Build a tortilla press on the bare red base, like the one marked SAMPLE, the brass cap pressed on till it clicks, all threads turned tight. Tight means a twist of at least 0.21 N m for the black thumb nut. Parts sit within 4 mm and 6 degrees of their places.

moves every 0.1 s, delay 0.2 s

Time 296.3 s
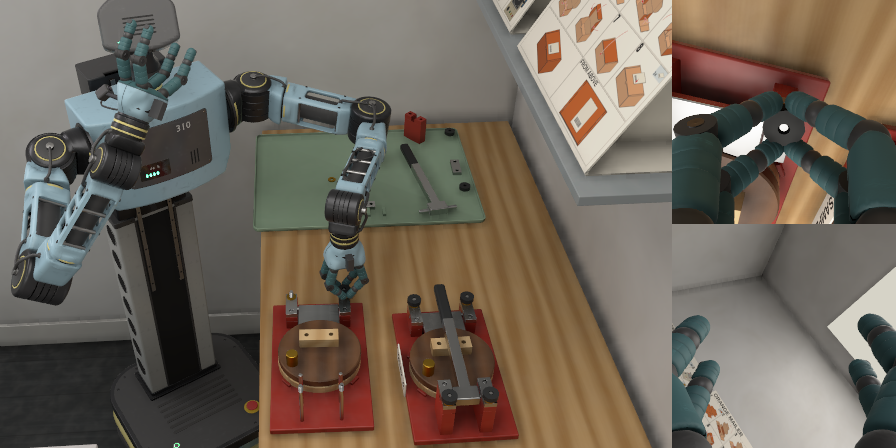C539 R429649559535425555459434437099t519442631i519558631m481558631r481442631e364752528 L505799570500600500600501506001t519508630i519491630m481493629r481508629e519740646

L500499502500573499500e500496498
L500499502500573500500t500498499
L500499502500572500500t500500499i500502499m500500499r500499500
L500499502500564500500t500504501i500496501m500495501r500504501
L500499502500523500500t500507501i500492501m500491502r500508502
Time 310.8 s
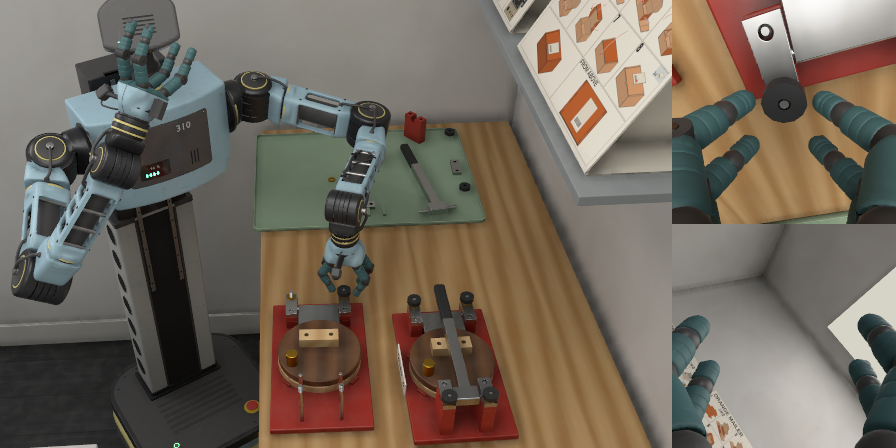C539 R429649560535425555459434437099t519442631i519558631m481558631r481442631e364752528 L505799575500600508400500506034t519524631i519475631m481475631r481525631e518743646

Lt500497500i500505500m500505500r500495500
Lt500500499i500506500m500505500r500495500
Li500501499m500505500r500495500
Li500500499m500505500r500495500
Lm500505500r500495500
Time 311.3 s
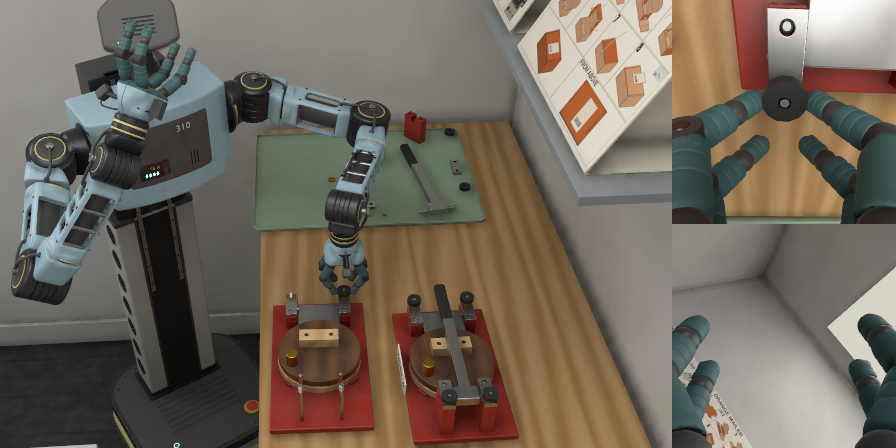C539 R429649560535425555459434437099t519442631i519558631m481558631r481442631e364752528 L505799575499600508400500493025t519522631i519480632m481483631r481518631e518743646

Lt500500501m500505500r500495500
Lm500505500r500495500
Lm500505500r500495500
Lt500500499m500505500r500495500
Lm500505500r500495500
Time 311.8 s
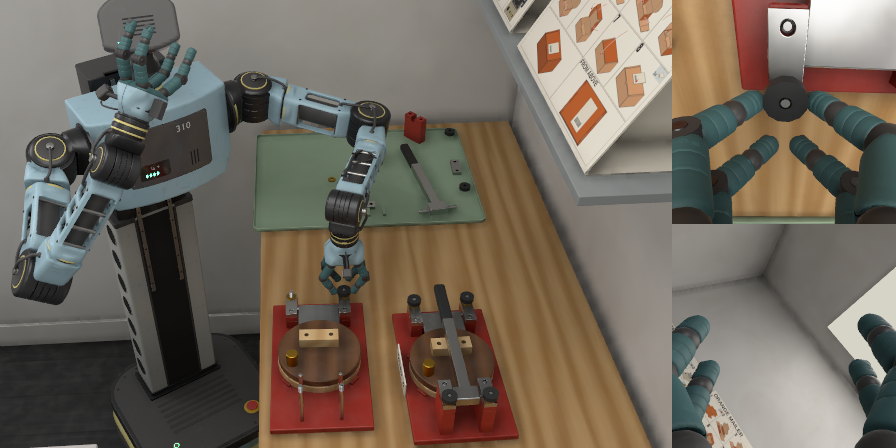C539 R429649560535425555459434437099t519442631i519558631m481558631r481442631e364752528 L505799575499600508400500493027t519522632i519479631m481490631r481511631e518743646

Lt500494498i500506498m500505497r500494497
Lt500485495i500519492m500517490r500483490
Lt500478491i500530485m500527481r500473481
Lt500476490i500533483m500529480r500471479
L500499501500503500500t500477490
L502499500500521500500r500472480
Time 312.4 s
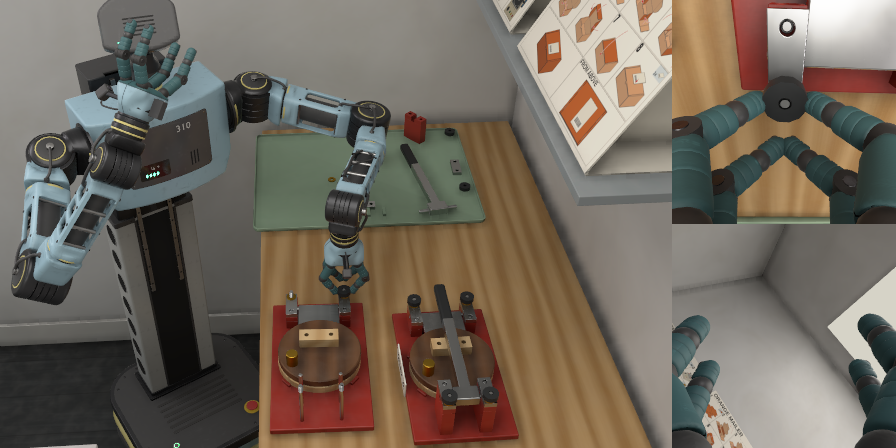C539 R429649560535425555459434437099t519442631i519558631m481558631r481442631e364752528 L505799575499600508400500493022t519519630i519482630m481495629r481505630e518743646

L505499500500538500500
L504499500500535500500
L502499500
hold
hold
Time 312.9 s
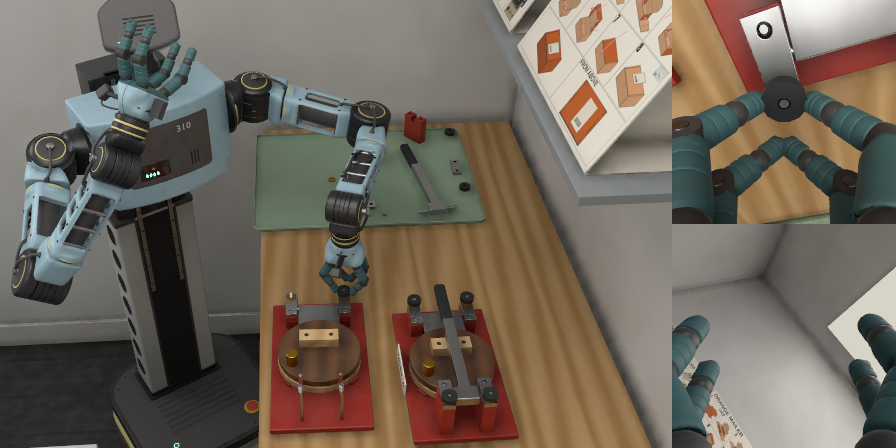C539 R429649560535425555459434437099t519442631i519558631m481558631r481442631e364752528 L506799575502600508404500529022t519519630i519481630m481495629r481505630e518743646

hold
L502499499500519500500
L504499498500538500500
L505499496499551500500
L504499495499551500500e500496498
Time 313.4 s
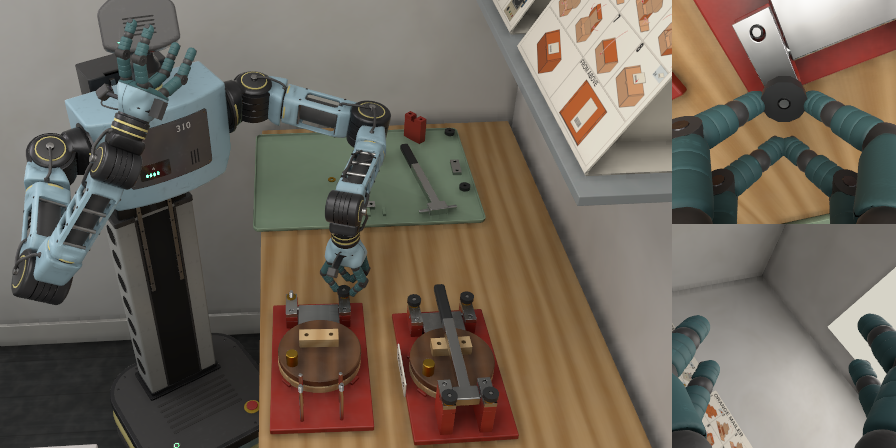C539 R429649560535425555459434437099t519442631i519558631m481558631r481442631e364752528 L507799574504600508412500548022t519519630i519481630m481495629r481505630e518743646

L502499497500537500500e500496498
hold
L499499500
hold
hold
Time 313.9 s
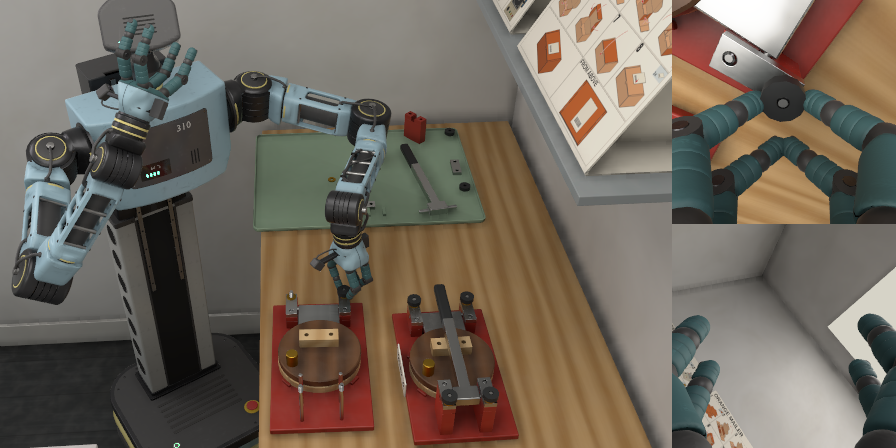C539 R429649560535425555459434437099t519442631i519558631m481558631r481442631e364752528 L509799573507600505443500582022t520519630i519481631m481495629r481505630e518742646

L497499501500492500500
L496499502500484500500t499484494i501526488m500522486r500478486
L497499502500485500500t500494498i500509497m500508496r500492496
Lt500501500i500499500m500499500r500501500
L498499501t500503500i500497500m500497500r500503500
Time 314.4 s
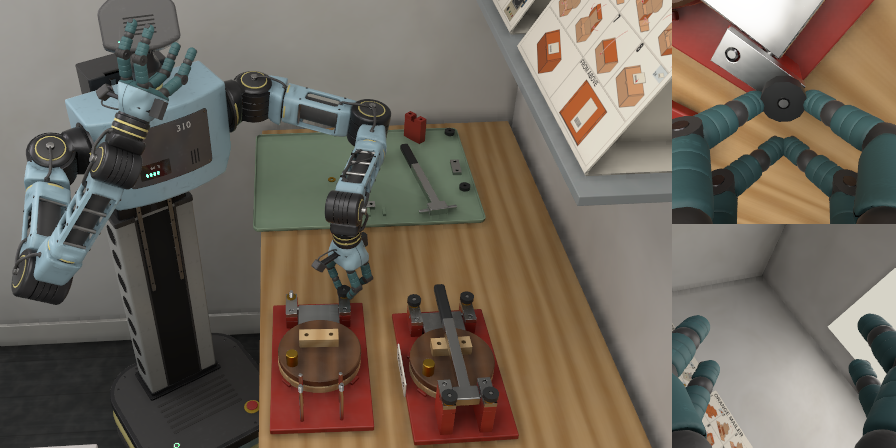C539 R429649560536425555459434437099t519442631i519558631m481558631r481442631e364752528 L509799573506600506432500574022t520519630i519481631m481495630r481505630e518742646

Lt500505500i500495500m500495500r500505500
Lt499511501i500490500m500482501r500518501
Lt499507501
Lt499501500i500498500m500486500r500514500
Lm500493500r500507500
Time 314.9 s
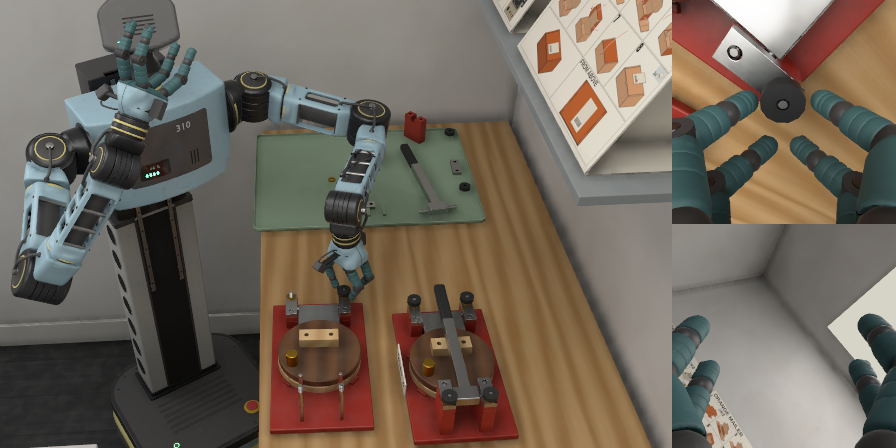C539 R429649560535425555459434437099t519442631i519558631m481558631r481442631e364752528 L508799573506600506431500572041t519529631i519472631m481481631r481519631e518742646

Lt500498500
L499499501
L499498501
L500495502500499500500t500501500m500498500r500502500
L505488509499494500500
L512483520499487500500r500501500
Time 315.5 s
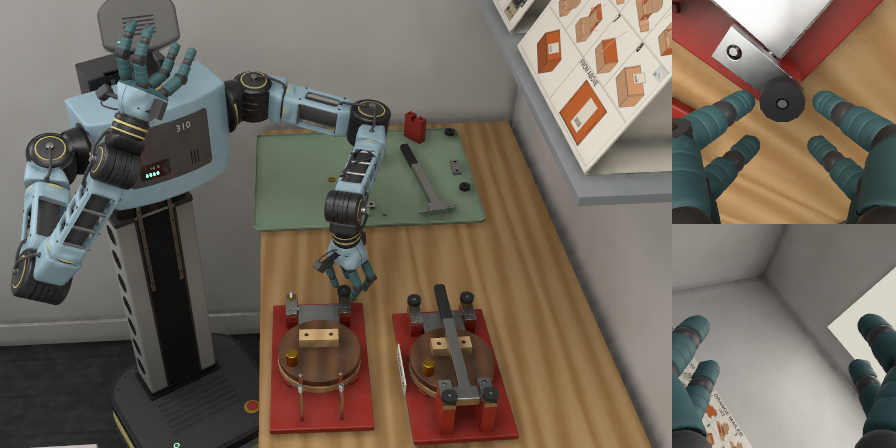C539 R429649560535425555459434437099t519442631i519558631m481558631r481442631e364752528 L508799573506600506431500572038t519527631i519473631m481474631r481526631e518742646

L524485538498476500500
L534491554498467500500
L540497563497460500500
L542499567498458500500
L543499567498458501500
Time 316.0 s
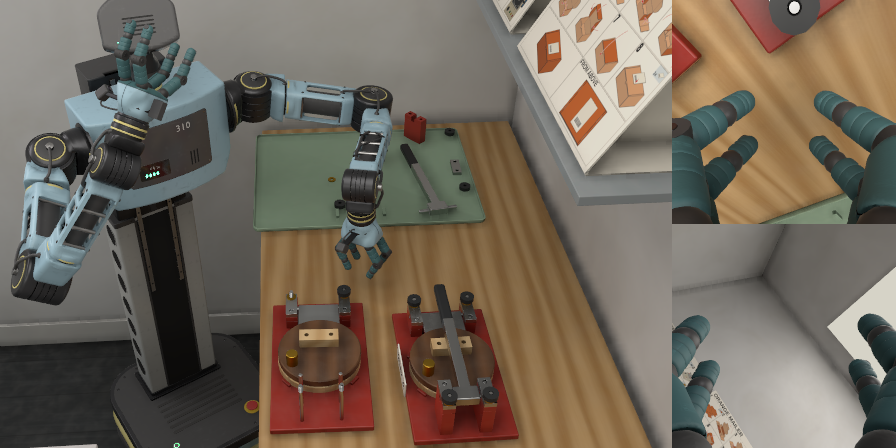C539 R429649560535425555459434437099t519442631i519558631m481558631r481442631e364752528 L519794590504600504409502542039t519528631i519473631m481472631r481527631e520739665

L543500566499458501500
L542499566499457501500
L542499566500457501500
L542499567500458501500
L542499566500458501500
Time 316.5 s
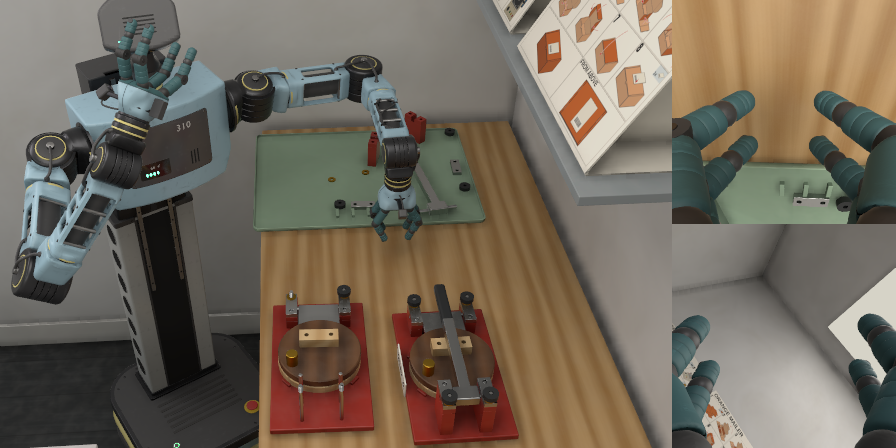C539 R429649560536425555459434437099t519442631i519558631m481558631r481442631e364752528 L538794620499600503403500477039t519528631i519473631m481472631r481527631e513734691

L542499566500458501500
L542499566501458501500e486495521
L542499566501458501500e489498516
L542499566502458501500
L542499565502458501500
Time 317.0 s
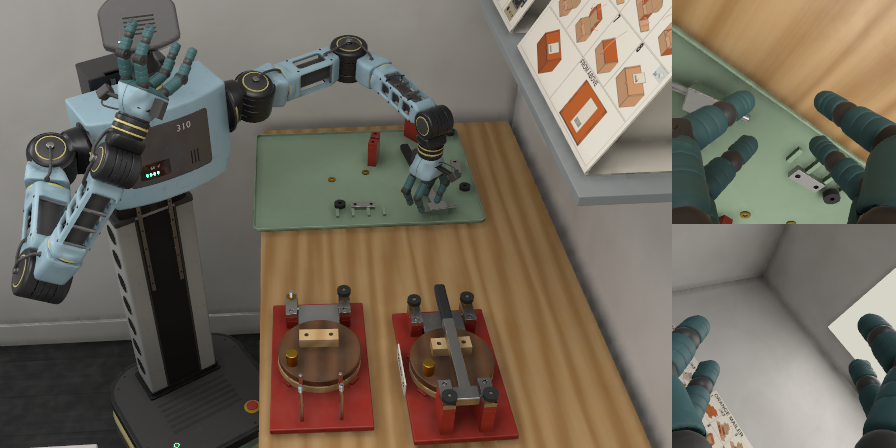C539 R429649560536425555459434437099t519442631i519558631m481558631r481442631e364752528 L557794649495600501436498423039t519528631i519473631m481472631r481527631e506730703

L542499565502458501500
L542499565502458502500
L540501562503460502500
L529512547503470501500
L517521528502482500500
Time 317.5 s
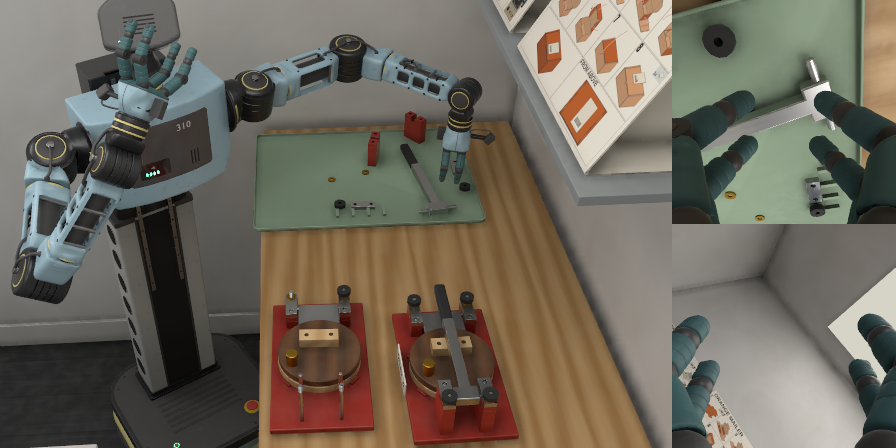C539 R429649560536425555459434437099t519442631i519558631m481558631r481442631e364752528 L576794678492600498496498400039t519528631i519473631m481472631r481527631e508731701

L507519512502492499500
hold
hold
hold
hold
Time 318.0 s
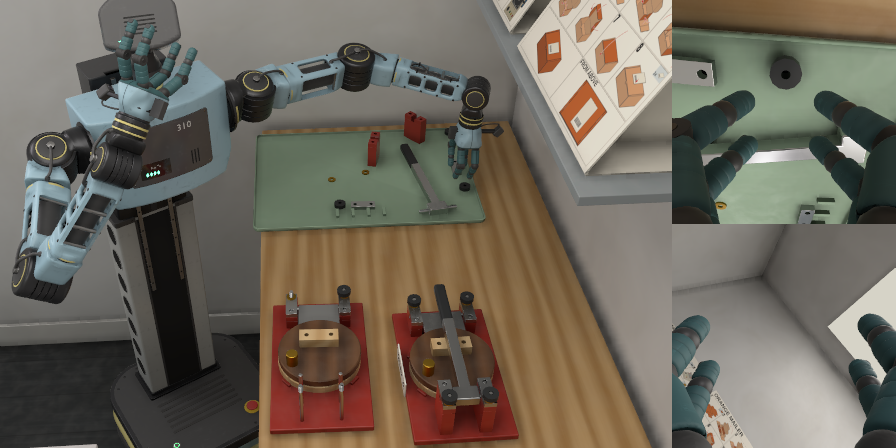C539 R429649560536425555459434437099t519442631i519558631m481558631r481442631e364752528 L581800686492600499513500401039t519528631i519473631m481472631r481527631e510733697

hold
hold
L498499499
hold
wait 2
L498512500
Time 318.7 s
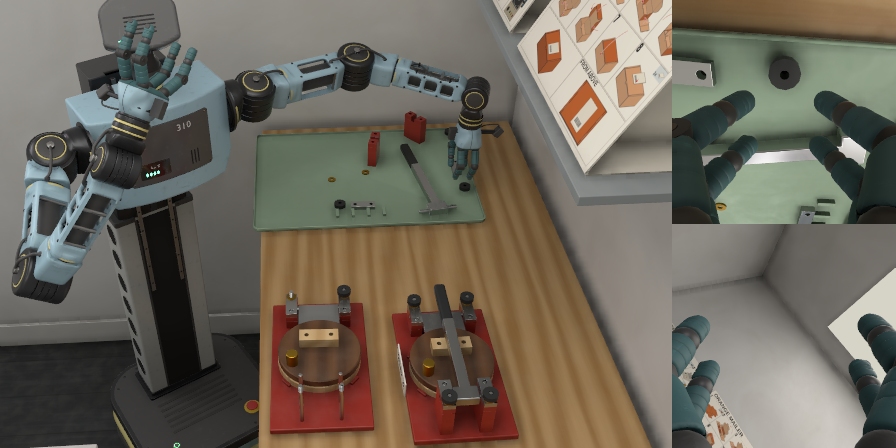C539 R429649560536425555459434437099t519442631i519558631m481558631r481442631e364752528 L581800685492600499512500401039t519528631i519473631m481472631r481527631e510733697

L497523500
L497530500
L498528500
L498523500499500500500
L498516500t500495500i500505500m500505500r500495500
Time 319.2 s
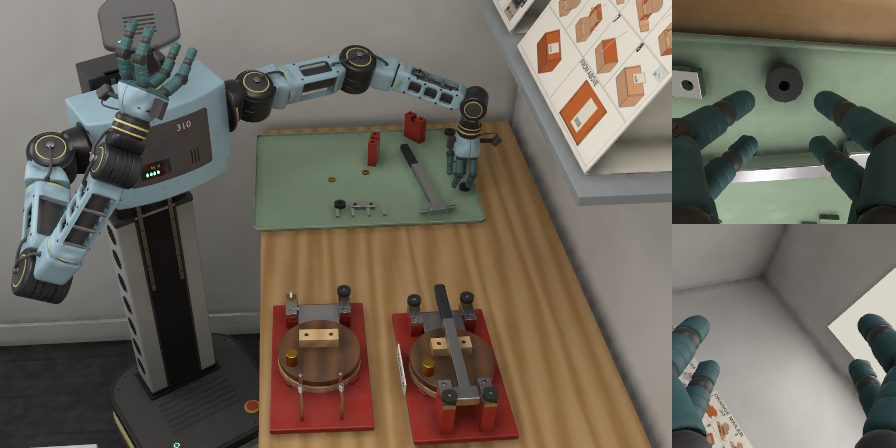C539 R429649560536425555459434437099t519442631i519558631m481558631r481442631e364752528 L581810685492600499512500401039t519528631i519473631m481472631r481527631e511735695

hold
Lt500495500
L499500501t500495500i500505500m500504500r500495500
Lt500495500m500504500r500495500
Lt500498500i500501500m500504500
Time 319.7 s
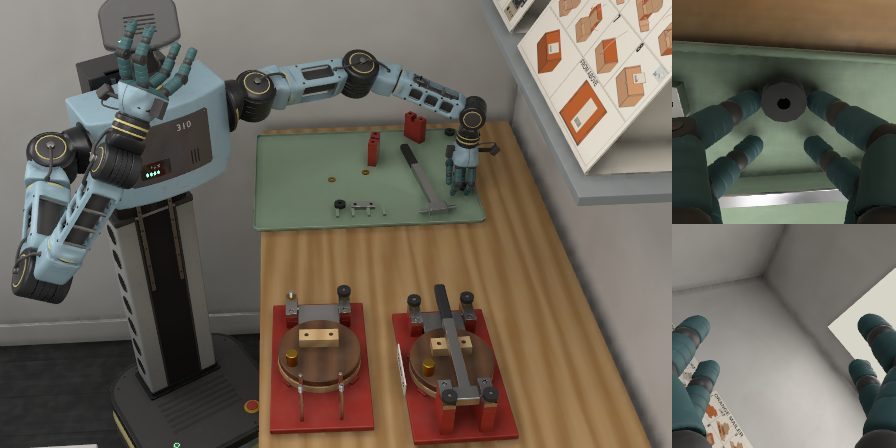C539 R429649560536425555459434437099t519442631i519558631m481558631r481442631e364752528 L580814685491600499512500401028t519522631i519478631m481477631r481522631e512736693

Lt500501500i500499500m500504500r500495500
Lm500504500r500496500
Lm500504500r500496500
Lm500504500r500496500
Lm500504500r500496500
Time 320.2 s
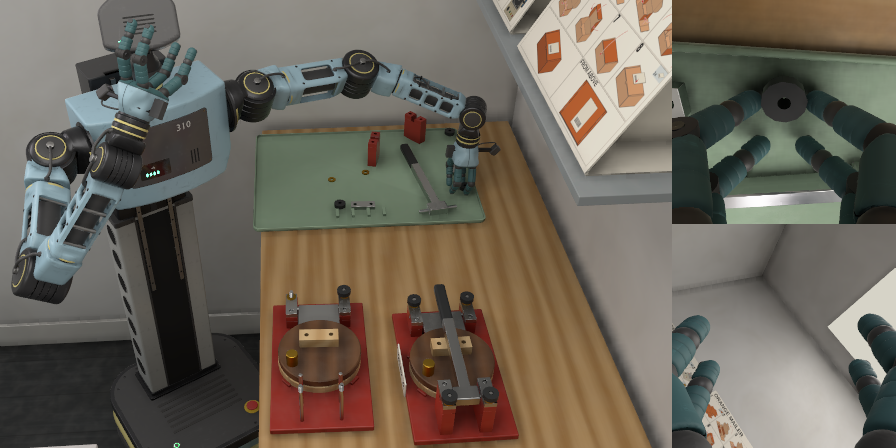C539 R429649560536425555459434437099t519442631i519558631m481558631r481442631e364752528 L580814685492600499512500401028t519522631i519478631m481483631r481516631e512736693

Lm500504500r500496500
Lm500504500r500496500
Lm500504500r500496500
Lm500504500r500496500
Lm500504500r500496500
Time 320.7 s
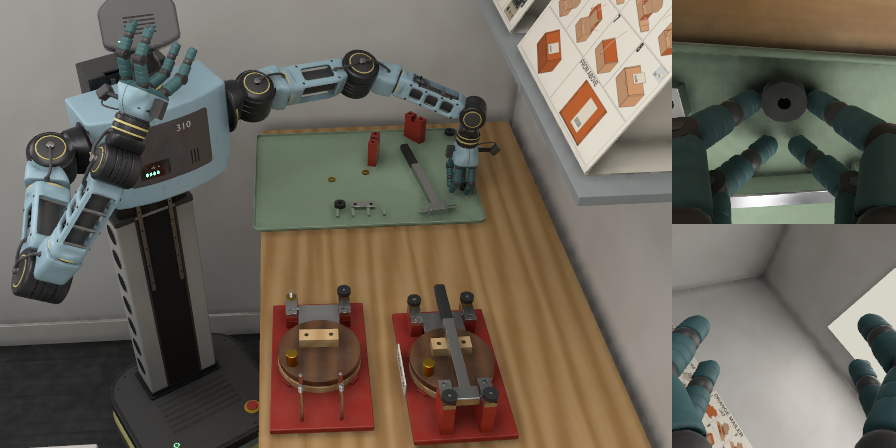C539 R429649560536425555459434437099t519442631i519558631m481558631r481442631e364752528 L580814685492600499512500401028t519522631i519478631m481489631r481510631e512736693

Lm500499500r500496500
Lt500495499i500507499m500505498r500495498
Lt500487496i500519494m500516492r500484492
Lt500484494i500525490m500522488r500480487
L498498499t500485494m500521488r500480488
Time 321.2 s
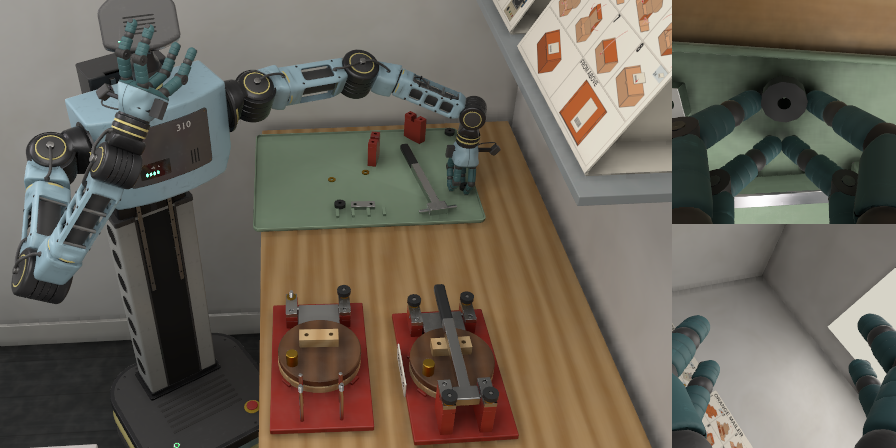C539 R429649560536425555459434437099t519442631i519558631m481558631r481442631e364752528 L580814685492600499512500401025t519520631i519479631m481493630r481505630e512736693

L497494498t500484494i500525489m500522488r500479487
L495488495500502500500t500487495i500522491m500518490r500483490
L487482484500507500500t500492498i500516495m500513494r500488494
L477476471500513499500
L468470458499518499500t500490497i500518494m500514493r500486493
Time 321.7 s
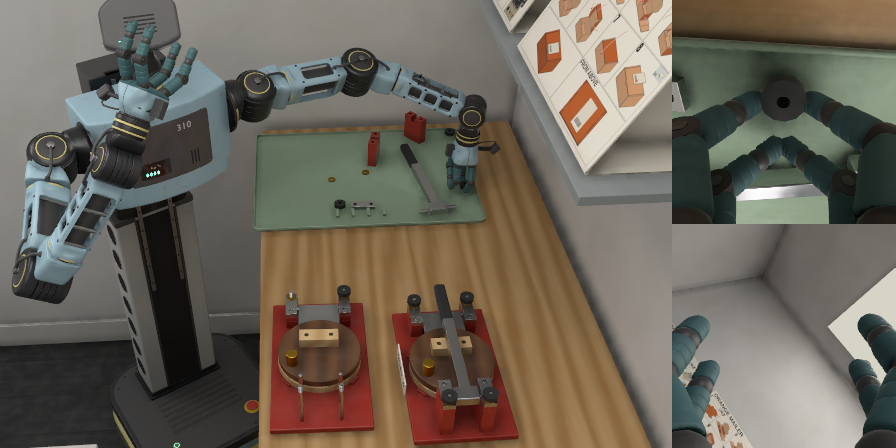C539 R429649560536425555459434437099t519442631i519558631m481558631r481442631e364752528 L579811683491600499509500400023t519519630i519480631m481494630r481504630e511734696

L463467451499521499500t500487496i500521492m500518491r500483491
L460465448499523499500t500485494i500524490m500521488r500480488e489493515
L459464448499523499500t500483493i500527488m500523486r500477486e492499511
L458464448499523500500t500481492i500530486m500526484r500475483e496499504
L457464449499523500500t500480491i500532483m500528481r500472480e501500499
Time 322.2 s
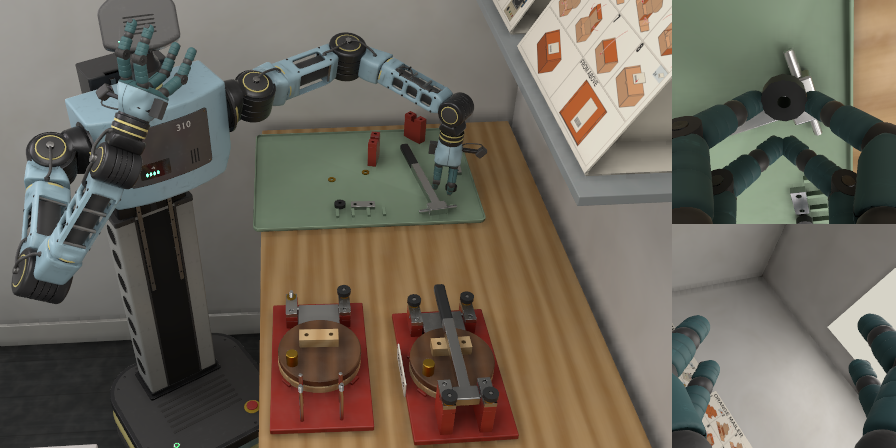C539 R429649560535425555459434437099t519442631i519558631m481558631r481442631e364753528 L564797662494600501478500402022t519518630i519480631m481494630r481504630e505729704

L456464449500524500500
L455465448500524500500i500532483
L454471447500524501500
L452478446500525501500
L450486446500526501500
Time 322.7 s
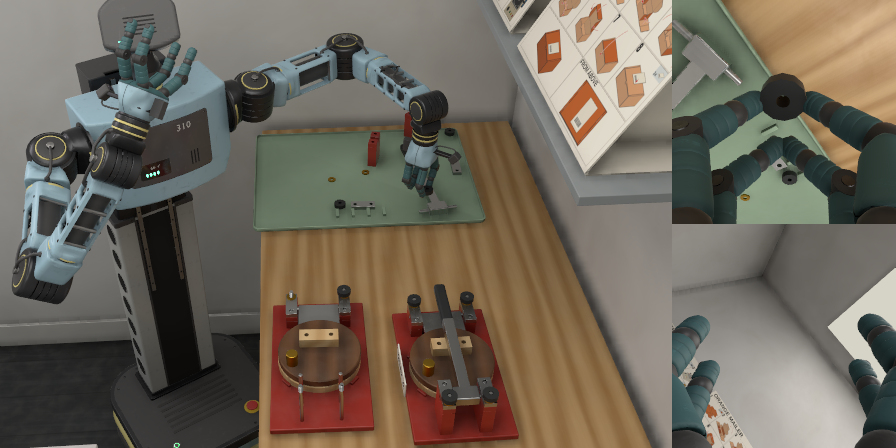C539 R429649560535425555459434437099t519442631i519558631m481558631r481442631e364753528 L546782639496600503445500416021t519518630i519480631m481494630r481504630e506729702

L448493446500526501500
L446498446500527501500
L445500446500527501500
L443500447500527501500e520509450
L443499448500527501500
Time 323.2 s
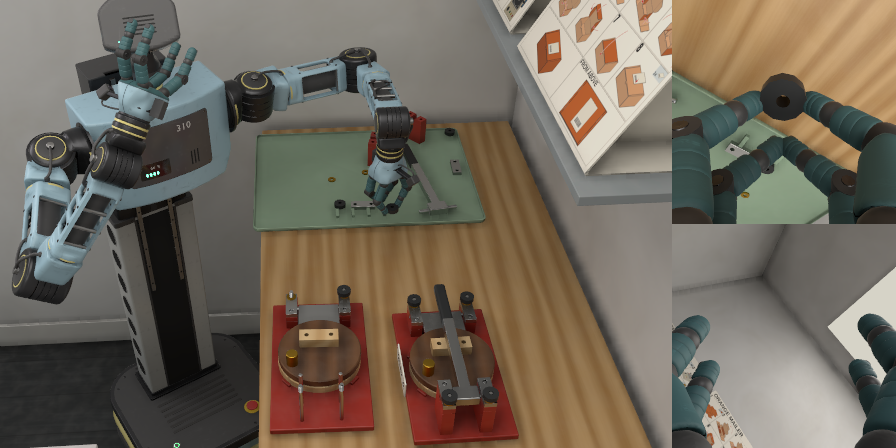C539 R429649560535425555459434437099t519442631i519558631m481558631r481442631e364752528 L524779615498600505417501444021t519518630i519480631m481494630r481504630e515733688

L443499449500527500500
L442500449500528501500
L442500449501528501500
L441500450501528501500e497505428
L441499451501528501500e490502427
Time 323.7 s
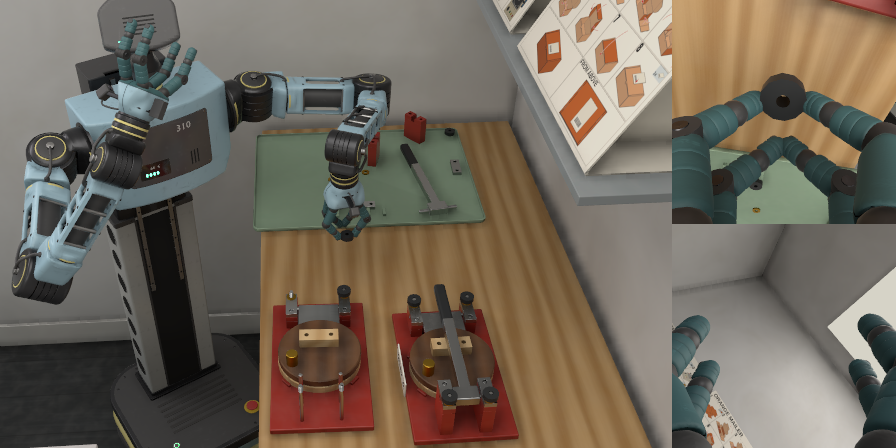C539 R429649560535425555459434437099t519442631i519558631m481558631r481442631e364752528 L500779592500600507402501482021t519518630i519480631m481494630r481504630e520737661

L443500454501527501500e485493432
L454507464501522501500e486494449
L468514476500515501500
L483513488
L493507496499503501500
